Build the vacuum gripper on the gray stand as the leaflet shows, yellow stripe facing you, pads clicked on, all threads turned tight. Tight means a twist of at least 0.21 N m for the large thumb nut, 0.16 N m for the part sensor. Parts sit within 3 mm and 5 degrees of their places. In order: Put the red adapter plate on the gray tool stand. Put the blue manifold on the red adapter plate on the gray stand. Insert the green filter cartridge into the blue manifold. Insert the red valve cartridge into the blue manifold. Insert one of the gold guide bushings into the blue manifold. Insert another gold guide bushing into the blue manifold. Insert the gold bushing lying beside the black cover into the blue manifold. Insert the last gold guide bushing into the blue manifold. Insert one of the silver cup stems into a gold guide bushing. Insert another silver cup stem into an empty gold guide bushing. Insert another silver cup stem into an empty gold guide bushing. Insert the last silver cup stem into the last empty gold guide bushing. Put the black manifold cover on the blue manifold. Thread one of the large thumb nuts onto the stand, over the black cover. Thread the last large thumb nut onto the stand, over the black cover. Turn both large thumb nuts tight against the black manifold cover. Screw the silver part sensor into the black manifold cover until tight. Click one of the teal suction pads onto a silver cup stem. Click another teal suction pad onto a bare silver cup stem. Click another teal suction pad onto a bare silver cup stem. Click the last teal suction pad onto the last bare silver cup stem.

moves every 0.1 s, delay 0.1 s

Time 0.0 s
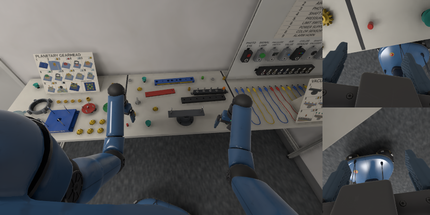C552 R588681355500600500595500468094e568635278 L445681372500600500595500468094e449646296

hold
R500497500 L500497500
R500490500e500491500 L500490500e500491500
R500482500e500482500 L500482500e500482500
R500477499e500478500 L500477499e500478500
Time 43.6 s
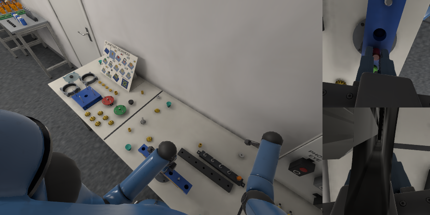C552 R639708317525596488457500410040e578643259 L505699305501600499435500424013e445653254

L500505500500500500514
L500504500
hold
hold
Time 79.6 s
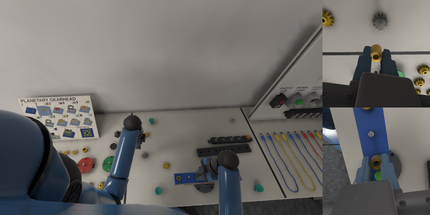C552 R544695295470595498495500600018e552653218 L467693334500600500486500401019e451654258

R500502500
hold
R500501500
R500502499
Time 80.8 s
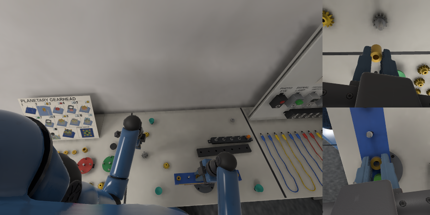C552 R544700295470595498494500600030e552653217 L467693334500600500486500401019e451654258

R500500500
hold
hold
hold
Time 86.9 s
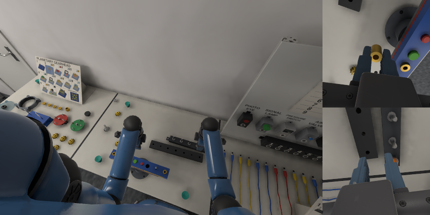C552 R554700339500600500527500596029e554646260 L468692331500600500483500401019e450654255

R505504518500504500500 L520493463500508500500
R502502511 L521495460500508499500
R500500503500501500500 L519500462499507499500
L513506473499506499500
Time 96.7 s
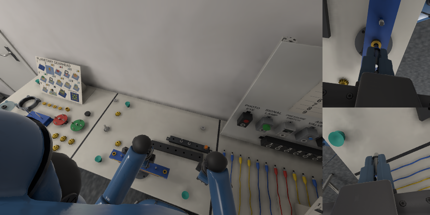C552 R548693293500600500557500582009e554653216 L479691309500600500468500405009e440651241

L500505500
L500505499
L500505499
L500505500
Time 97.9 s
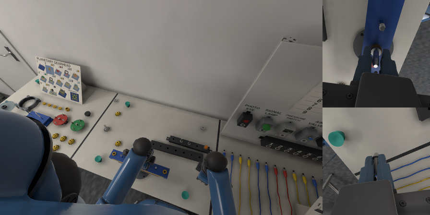C552 R548693293500600500557500582009e554653216 L479696309500600500468500405023e440651241

hold
hold
L500490499
L500479500
L504474504503500498500
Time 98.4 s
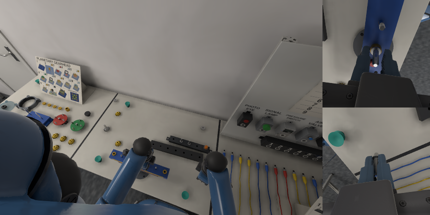C552 R548693293500600500557500582009e554653216 L479693309500600500468500405023e440651241

L510474510507500496507
L521477519507500495500
L531483528505500496500
L536495532
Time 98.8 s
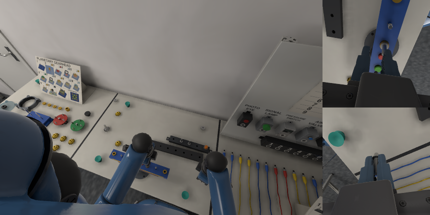C552 R548693293500600500557500582009e554653216 L486683316506599509468511406030e444653249

L538505533499500500500
L537511532496500502500
L534514529495500503500
L532516527495500504500
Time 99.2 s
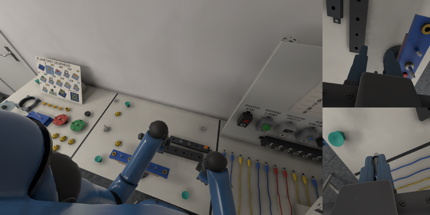C552 R548693293500600500557500582009e554653215 L503685329504600506468507406030e457653267

L531517526495500503500
L532519527497500502500
L533521529
L533521529
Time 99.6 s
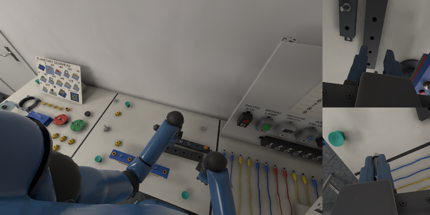C552 R548693293500600500557500582009e554653216 L517694342499600500468499405030e470649283

L530519527500500499500
L524514521
L516508514
L508504507
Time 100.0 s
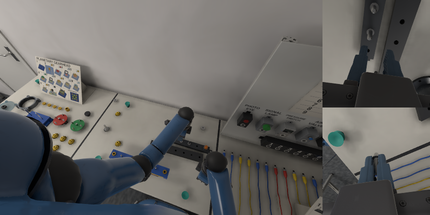C552 R548693293500600500557500582009e553653215 L529701352499600499468499405030e479643292

hold
hold
hold
L500510500
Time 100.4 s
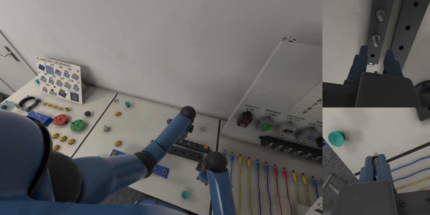C552 R548693293500600500557500582009e554653216 L531702354500600500468500405030e479642293

L500521500
L500524500
L500523500
L500520499
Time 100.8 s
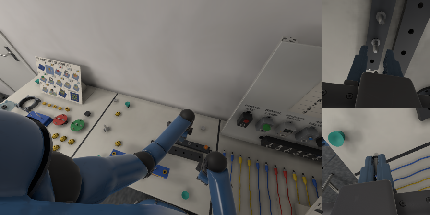C552 R548693293500600500557500582009e554653215 L531711354500600499468499405030e480642293

L500517499501500500470
L500511500
L500506500
hold
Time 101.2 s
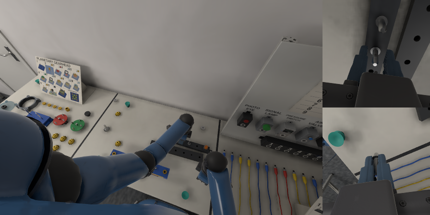C552 R548693293500600500557500582009e554653216 L531717354500600500468500405024e480642294

hold
hold
hold
hold
L500489500
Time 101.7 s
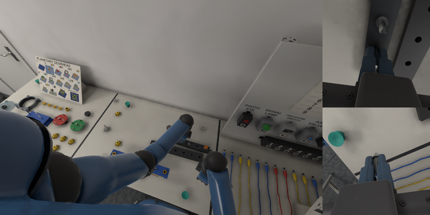C552 R548693293500600500557500582009e554653216 L531718354500600500468500405009e480642294

L498478499
L491473495
L482471491
L471471486
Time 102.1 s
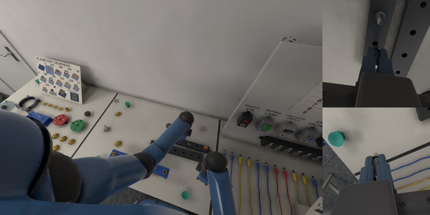C552 R548693293500600500557500582009e553653215 L528708352500600501468501405009e476645289

L462473482
L458475480
R500500500500500499500 L457478479
L455480478
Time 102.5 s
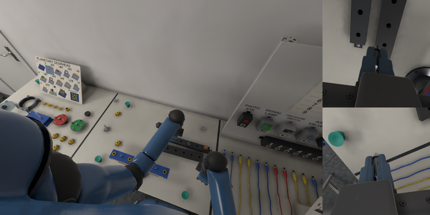C552 R548693293500600500557500582009e554653216 L512696344501600501468501405009e464651278

L455482479
R500499500 L455484479502500499500
L455486479505500498500
L454487479506500498500
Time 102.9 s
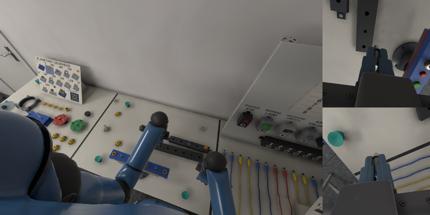C552 R548693293500600500557500582009e554653216 L491688335502600503468504405009e453654263

L453489478505500499500
L452493478503500501500
L452497478501500502500
L454503478498500503500
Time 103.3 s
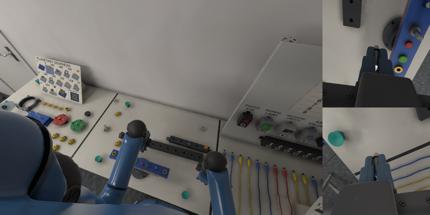C552 R548693293500600500557500582009e554653216 L471684326504599510468510406009e448653246

L459510479495500503500
L472514485493500502500
L485515492493500502500
L494509497
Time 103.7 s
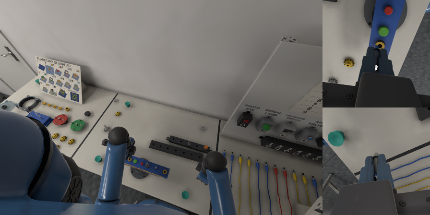C552 R548693293500600500557500582009e554653216 L456688318501600502468502405009e450652240

L499503499
hold
L500500500
hold
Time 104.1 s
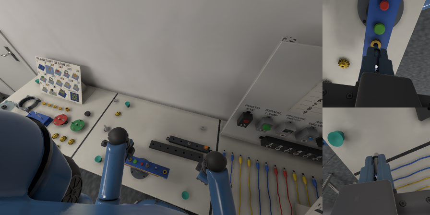C552 R548693293500600500557500582009e554653216 L455690317500600500468500405009e449652240

L500501501
L500503501
L500505500
L500506500
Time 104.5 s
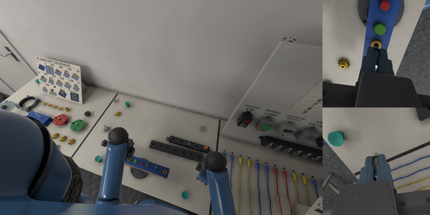C552 R548693293500600500557500582009e554653216 L455691318500600500468500405009e449652240

L500505500
L500504500
L500505499
L500506499
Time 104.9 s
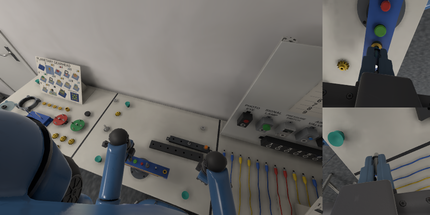C552 R548693293500600500557500582009e554653216 L455693318500600500468500405009e449651239

L500505500
L500505501
L500504500500500500514
L500502500
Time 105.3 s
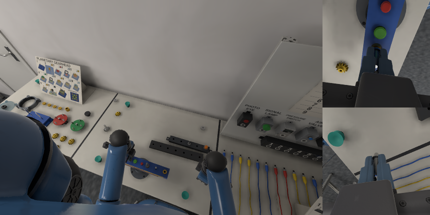C552 R548693293500600500557500582009e554653216 L455696318500600500468500405009e449651239

L500501500
hold
hold
hold
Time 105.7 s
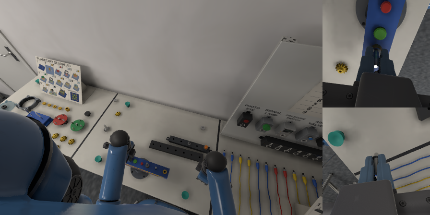C552 R548693293500600500557500582009e554653216 L455696318500600500468500405023e449651239

hold
hold
hold
L500489500
L500478500501500500500
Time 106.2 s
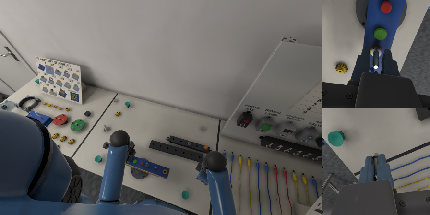C552 R548693293500600500557500582009e554653216 L455695318500600500468500405023e449651239

L505471503505500500500
L512468507509500499507
L524468511510500497500
L536472515509500496500
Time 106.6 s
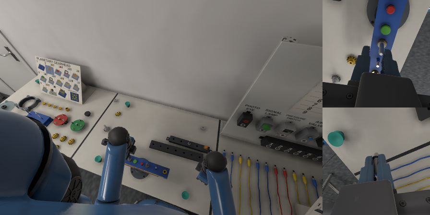C552 R548693293500600500557500582009e554653216 L461681321502599512468512406027e448652240

L545482518507500496500
L549494519504500496500
L550503518500501496500
L549508517496501497500
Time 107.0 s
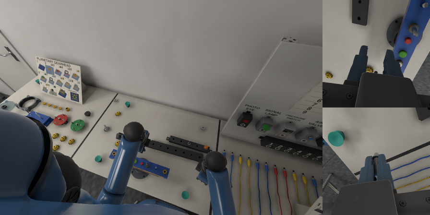C552 R548693293501600500557500582009e554653216 L482677328507598518468519407030e447653252

L548512516494500500500
L547515515493500502500
L546518515492500503500
L545519515492500504500
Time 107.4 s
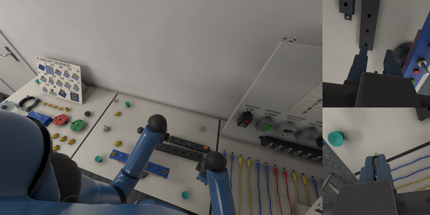C552 R548693293501600500557500582009e554653216 L503683335504600508468509406030e458653269

L545520515493500503500
L545521516495500502500
L544522516497500502500
L544522516
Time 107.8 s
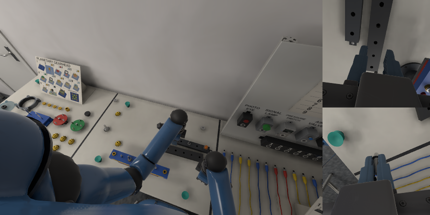C552 R548693293501600500557500582009e554653216 L523693342499600500468499405030e471648283

L543521516
L540519515
L532514512
L522509508
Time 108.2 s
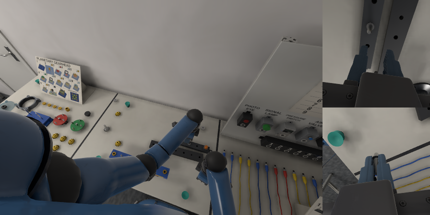C552 R548693293501600500557500582009e553653216 L540701348499600499468499405030e484641292

L511505504
hold
hold
hold
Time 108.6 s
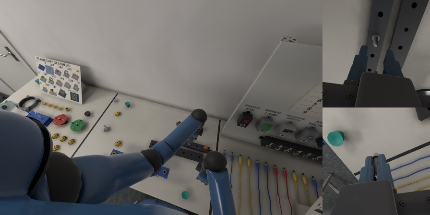C552 R548693293500600500557500582009e554653216 L543702349499600500468499405030e486639294

hold
L500510501
L500521501
L500525500
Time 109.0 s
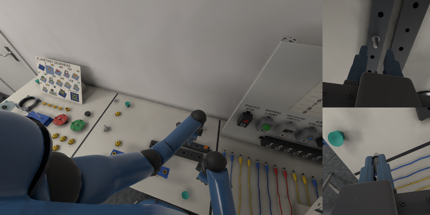C552 R548693293500600500557500582009e554653216 L543707350500600500468499405030e486639294

L500523500
L500520500
L500516500501500499470
L500511500
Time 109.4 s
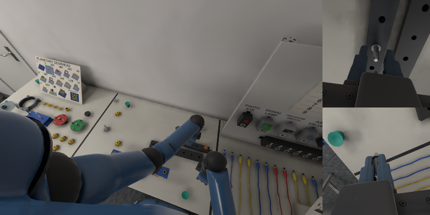C552 R548693293500600500557500582009e554653216 L543716350500600500468500405030e488638295

L500506499
L500502500
hold
hold
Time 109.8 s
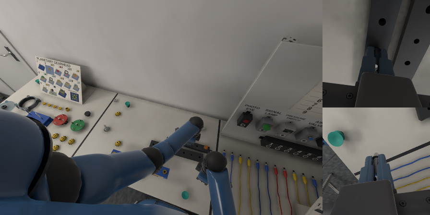C552 R548693293500600500557500582009e554653216 L543718350500600500468500405009e488638296

hold
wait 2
L500489499
L499478499
L493471496500502500500
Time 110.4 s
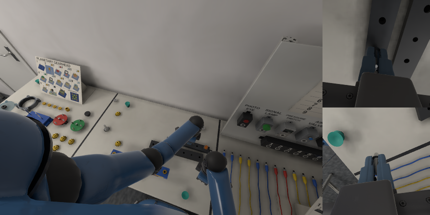C552 R548693293500600500557500582009e554653216 L543713349500600500468501405009e486639294

L484469493500505500500
L473469488501507499500
L464470484501507499500
L458474481501508500500
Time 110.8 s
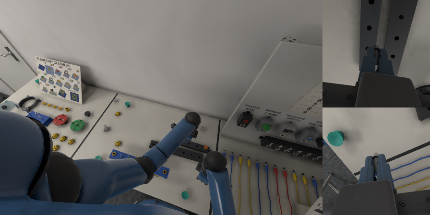C552 R548693293500600500557500582009e553653216 L532699345502600502459503409009e476646285

L456478480502508500500
L455481480502508500500
L455483480501508500500
L455485481501508500500
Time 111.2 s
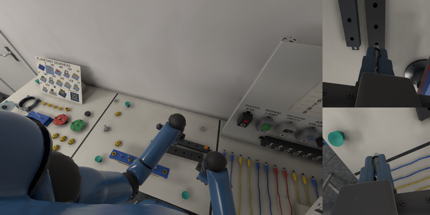C552 R548693293500600500557500582009e554653216 L512690336504600505448506415009e462652273

L457488481501507500500
L466492485501506500500
L477495490501504501500
L489498495500502501500
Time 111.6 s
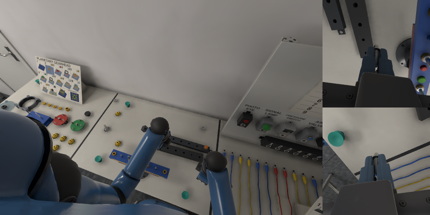C552 R548693293500600500557500582009e554653216 L498686329505600506441508420009e453654263

L497500499
hold
hold
B500500501
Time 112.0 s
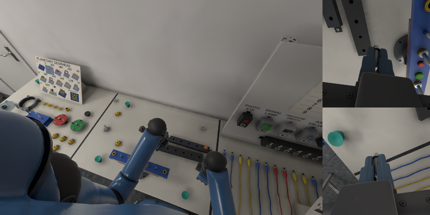C552 R548693293500600500557500582009e553653216 L496686329504600506441507420009e453654262

B502503509
B505508524
B508514540
L497501502500500499500 B510519552
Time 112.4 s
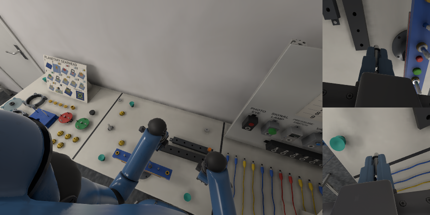C551 R547693294500600500557500582009e552653217 L496685330504600506441507420009e451654264

B512522561
B513523565
B512522564
B511520559
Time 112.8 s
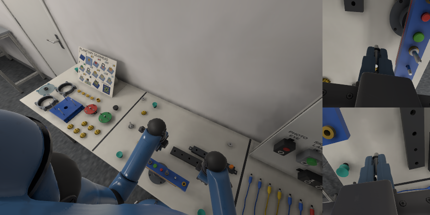C552 R548693293501600500557500582009e554653215 L497686328505600506441508420009e453654261

B509516549
B506511534
B503506518
hold
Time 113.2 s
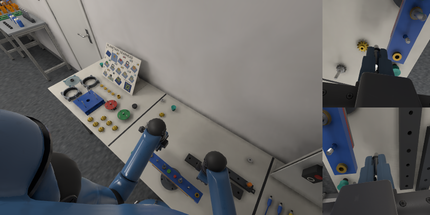C552 R548693293501600500557500582009e555653215 L497686329505600506441508420009e453654261

hold
L502499499
hold
hold
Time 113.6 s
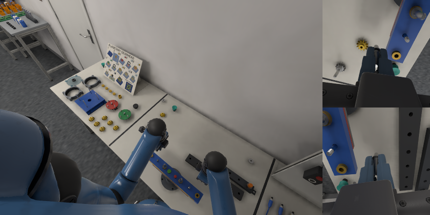C551 R548693293500600500557500582009e553653216 L496686329505600506441508420009e452654262

hold
hold
hold
hold
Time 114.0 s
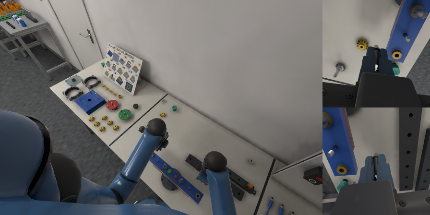C552 R548693293501600500557500582009e554653216 L497686329505600506441508420009e453654262

R499491494501501500500
R495483487502502500500
R492482479504503501500
R490485473506504502500
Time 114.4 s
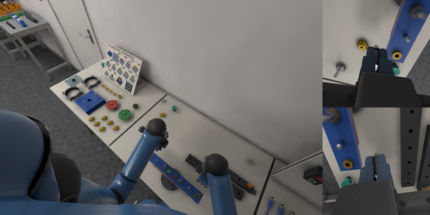C552 R546688288500600504560497580009e555652209 L496686329505600506441508420009e452654262

R489493469501504501500
R489501468495504500500
R493509477495503500500
R497514489497501500500
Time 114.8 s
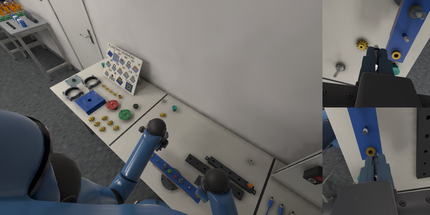C551 R542687276500600502564499577009e559650200 L496686329505600506441508420009e453654262

R499510496498501500500
hold
hold
hold
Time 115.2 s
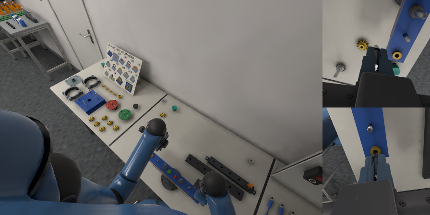C552 R541690274500600500565500576009e559650198 L496686329505600506441508420009e453654262

hold
R499501500
R498502501
R498503501
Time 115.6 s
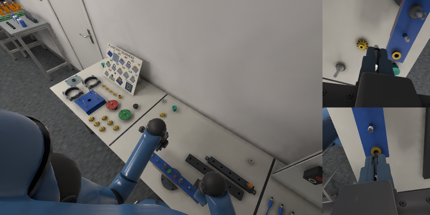C552 R541690274500600500565500576009e559650199 L496686329505600506441508420009e452654262

R499505500
R500505499
R500505499
R500505500
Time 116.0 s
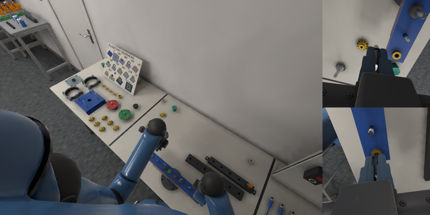C552 R541693274500600500565500576009e560649198 L496686329505600506441508420009e453654262

R500505500
R500505500
R500506500
R500505500500500500514
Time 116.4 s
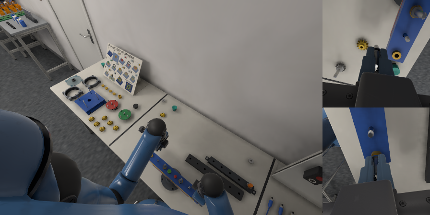C552 R541695274500600500565500576009e560649198 L496686329505600506441508420009e453654262

R500503500
hold
hold
R500500500
